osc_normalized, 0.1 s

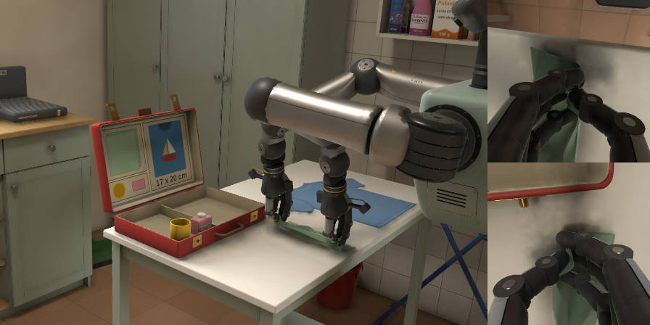R 597 -93 44, 1 -26 -97, 0 -97 26, 0, tips 0 -8 144, 23 -3 144, 0 9 148, -23 -5 144. L 398 -86 42, 1 -25 -97, 0 97 -25, 0, tips 0 9 144, 23 6 144, 0 -8 149, -23 5 144. Base. Camera -255 1223 662, 58 -77 -28, -79 -61 6

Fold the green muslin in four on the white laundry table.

[0.002, 0.050, -0.019, -0.033, 0.000, 0.000, 1.00, 0.000, 0.000, 0.000, 0.000, 0.000, 0.000, 0.000, 0.000, 0.000, 0.000, 0.000, 0.000, 0.001, 0.058, -0.021, -0.025, 0.007, 0.002, 1.00, 0.000, 0.000, 0.000, 0.000, 0.000, 0.000, 0.000, 0.000, 0.000, 0.000, 0.000, 0.000, 0.000, 0.000, 0.000]
